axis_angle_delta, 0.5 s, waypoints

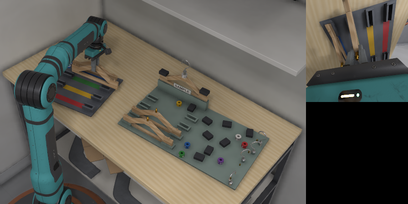R 624 129 123, -15 2 -99, -99 1 15, 11. Camera -612 -798 1376, 65 32 -69, 46 -89 3

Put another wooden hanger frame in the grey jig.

position: 0.3 5.6 -1.4; rotation: 0.06 0.48 0.87 1.1; gripper: 0.0
